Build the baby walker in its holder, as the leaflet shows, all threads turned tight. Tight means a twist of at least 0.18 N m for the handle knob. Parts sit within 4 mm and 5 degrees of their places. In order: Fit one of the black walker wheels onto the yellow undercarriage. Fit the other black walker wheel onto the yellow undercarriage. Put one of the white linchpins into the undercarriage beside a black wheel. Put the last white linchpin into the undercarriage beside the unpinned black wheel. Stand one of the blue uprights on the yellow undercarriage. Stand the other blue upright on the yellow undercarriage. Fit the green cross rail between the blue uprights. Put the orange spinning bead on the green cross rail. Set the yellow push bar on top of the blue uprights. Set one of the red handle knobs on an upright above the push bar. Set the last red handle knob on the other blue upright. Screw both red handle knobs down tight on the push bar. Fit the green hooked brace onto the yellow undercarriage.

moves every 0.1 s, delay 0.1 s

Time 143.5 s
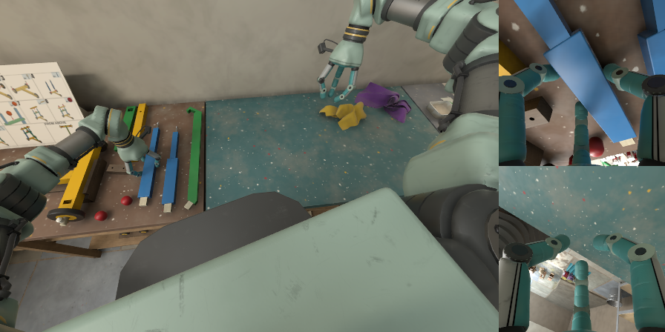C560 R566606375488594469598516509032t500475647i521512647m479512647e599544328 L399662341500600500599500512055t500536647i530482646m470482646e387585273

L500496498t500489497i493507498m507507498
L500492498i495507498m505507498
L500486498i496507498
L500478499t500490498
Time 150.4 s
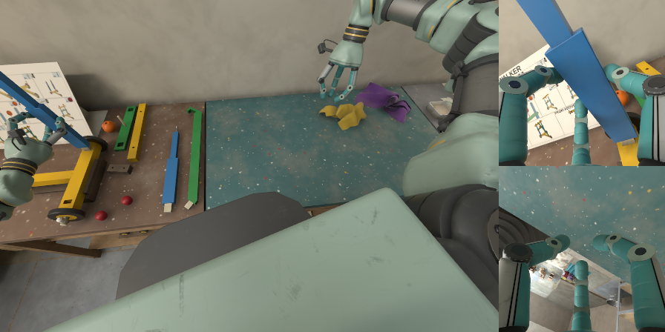C560 R566606376488594469598516509032t500475647i521512647m479512647e599544328 L343611349488499599599501512049t500537647i525484646m474484646e366592224

L501512499i494504497m506505497
L500509499
L501505499
hold
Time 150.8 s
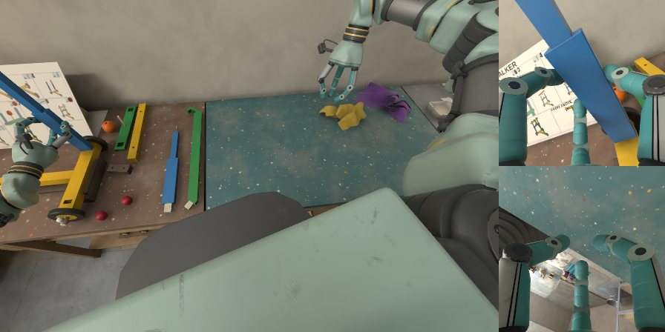C560 R566606376488594469598516509032t500475647i521512647m479512647e600544328 L343616349489499599599500511047t500536647i523483645m476483645e366594225

L501500498
L501499498
Li497506499m503506499
hold
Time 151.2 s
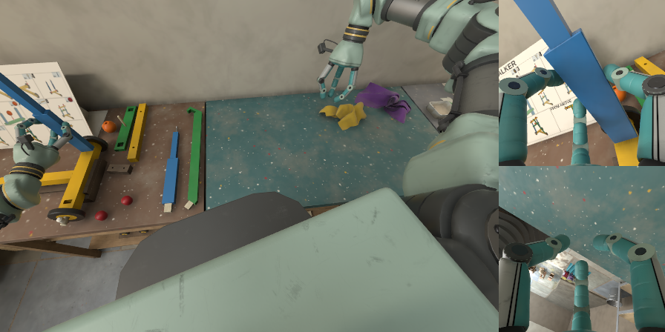C560 R566606376488594469598516509032t500475647i521512647m479512647e599544328 L343616349488499599599500512047t500536647i523483644m476483645e366594225

hold
Lt500495499i499503499m502503499
Lt500501500i500500499m500500499
Lt500502500i501499500m499499500
Lt500502500i503499500m497499500
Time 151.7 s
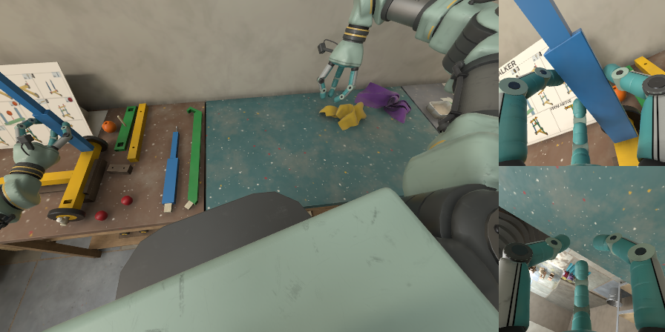C560 R566606376488594469598516509032t500475647i521512647m479512647e599544328 L343616349488499599599500512048t500537647i523482645m476482645e366594225

Lt500503500i504498500m496498500
Lt500507500i510496501m490496501
Lt500508500i513495502m488495502
Lt500505500m489497502
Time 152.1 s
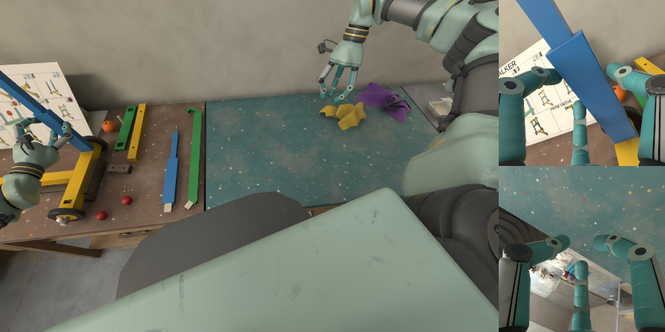C560 R566606376488594469598516509032t500475647i521512647m479512647e599544328 L343616349488499599599500512057t500541647i528480645m472480645e366594225

Li507498501m493498501
Li504500500
L501499497
L501499493
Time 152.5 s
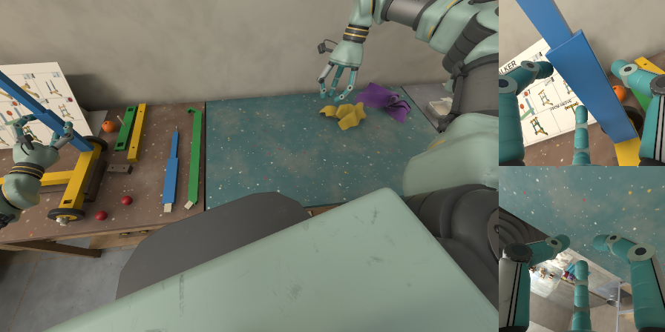C560 R566606376488594469598516509032t500475647i521512647m479512647e599544328 L343616349488499599599500512075t500546647i538477647m461477647e366594225

L503499487499500499500
L504499480499500498500
L508500474498499494500
L514502471496498488500
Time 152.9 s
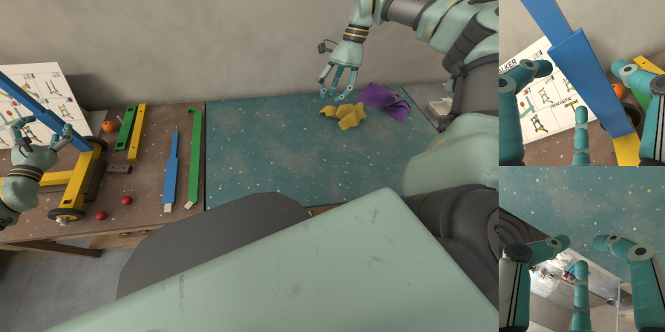C560 R566606376488594469598516509032t500475647i521512647m479512647e599544328 L344616346488500599599500512076t500546647i540477646m461477647e366594222

L519501475495499484500e503508471
L519500482495500485500e495490482
L515500488496499487500e488475493
L511501492495498489500
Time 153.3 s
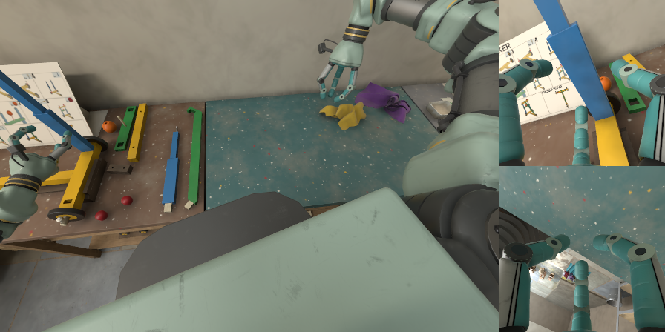C560 R566606376488594469598516509032t500475647i521512647m479512647e599544328 L348617339488506599598486513076t500546647i540477646m461477647e366596213

L509503493495498488500
L509502494495498488500
L510501494496499488500
L513501494495498486500
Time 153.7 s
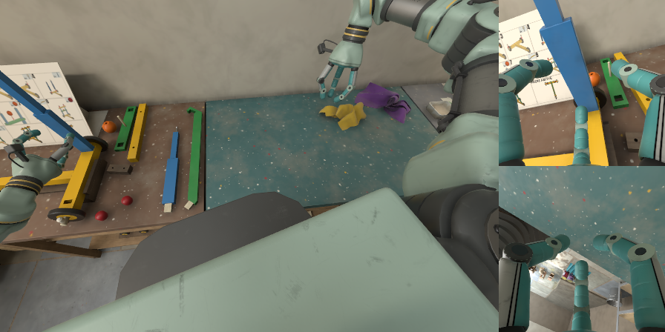C560 R566606376488594469598516509032t500475647i521512647m479512647e599544328 L352619336487513598595474516076t500546647i540477646m461477647e363588211

L519502494493496480500
L525504494491494474500
L529506493489492468500
L533508494487490464500
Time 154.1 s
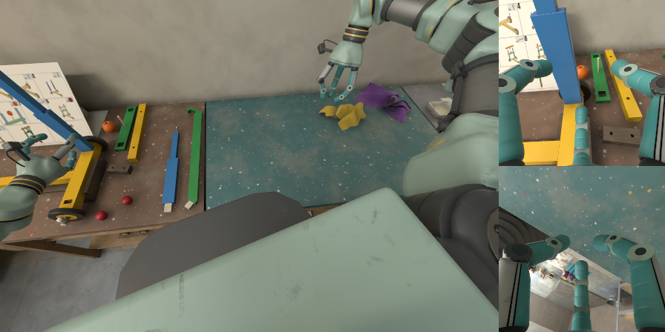C560 R566606376488594469598516509032t500475647i521512647m479512647e599544328 L357620335487522597588457522076t500546647i540477646m461477647e360581212

L536508494485487461500
L540509496484484459500
L542509497483481459500
L543510498482478460500
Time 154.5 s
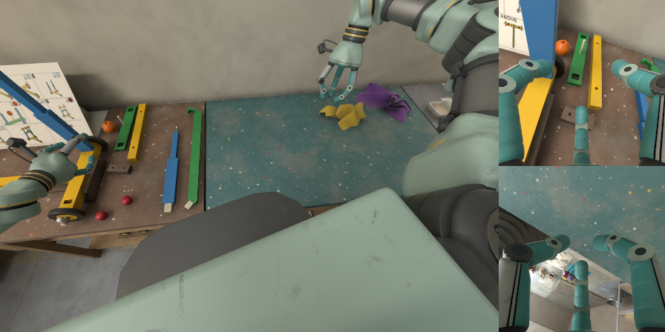C560 R566606376488594469598516509032t500475647i521512647m479512647e599544328 L368623334487541591560431539076t500546647i540477646m461477647e358574216

L543510499482476461500
L543510500482474462500
L543511501482472464500
L543510503482469466500
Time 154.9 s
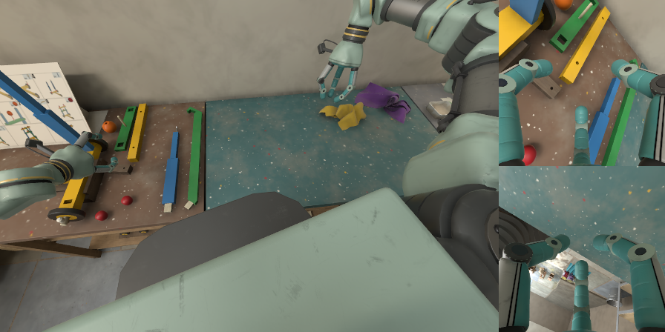C560 R566606376488594469598516509032t500475647i521512647m479512647e599544328 L381627333489562578514424563076t500546647i540477646m461477647e359573225

L542511503482467468500
L542511504482465470500
L541513504482464472500
L541513504482462474500
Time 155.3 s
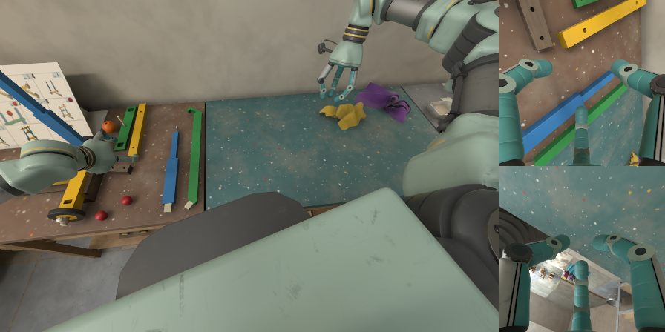C560 R566606376488594469598516509032t500475647i521512647m479512647e599544328 L394631334491580560464441572076t500546647i540477646m461477647e362574239

L540515504481461477500
L539515504481460479500
L539517504481459482500
L538518503481458484500
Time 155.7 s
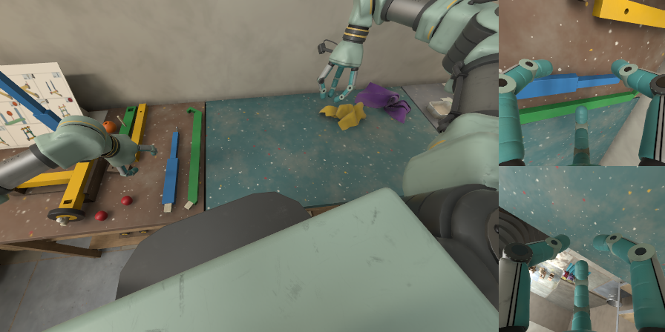C560 R566606376488594469598516509032t500475647i521512647m479512647e599544328 L407637335493592539423471557076t500546647i540477646m461477647e369575256

L537520503481458487500
L534522502481459489500
L529522502483464492500
L523522501486470494500
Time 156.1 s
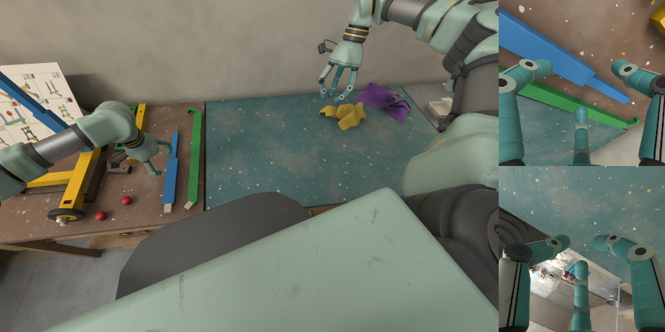C560 R566606375488594469598516509032t500475647i521512647m479512647e599544328 L419644335496599516402493519076t500546647i540477646m461477647e379576270

L517519500490478496500
L510515499493486498500
L505510499497492499500
R499498498 L502505499
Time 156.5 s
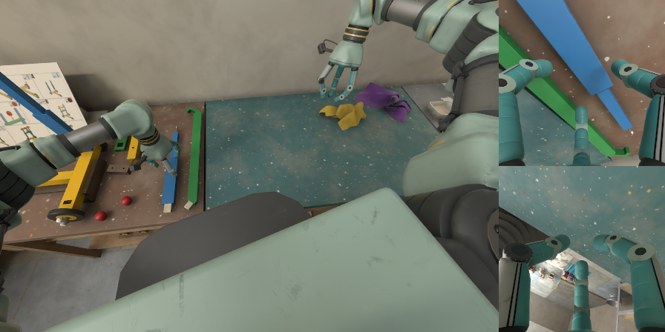C560 R566606375488594469598516509032t500475647i521512647m479512647e599544328 L426651336499600501400500491076t500546647i540477646m461477647e387578277

hold
L500500499500500500500
hold
hold
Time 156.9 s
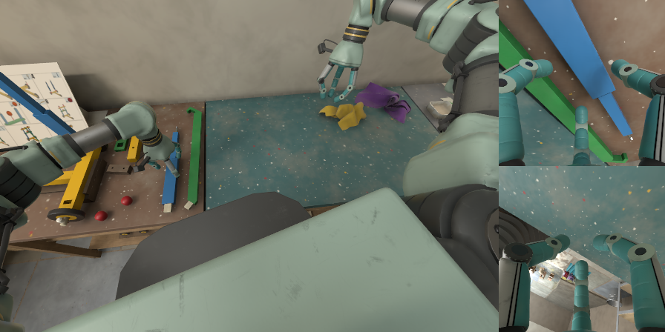C560 R566606375488594469598516509032t500475647i521512647m479512647e599544328 L427652336500600500401500488076t500546647i540477646m461477647e388578278

L499501498
L498505498
L498511498500500499500
L498517498
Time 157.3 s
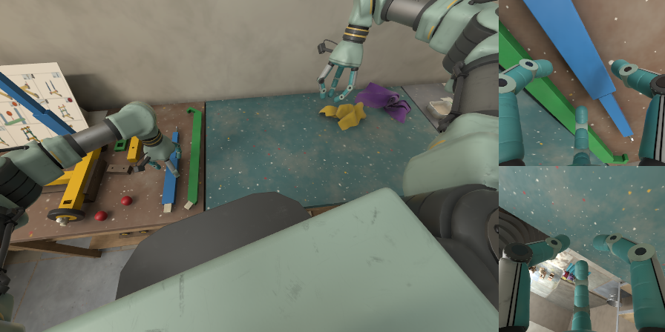C560 R566606375488594469598516509032t500475647i521512647m479512647e599544328 L427653336500600500401500488076t500546647i540477646m461477647e388579278

L499520499
L499519499
L499516499
L500511498
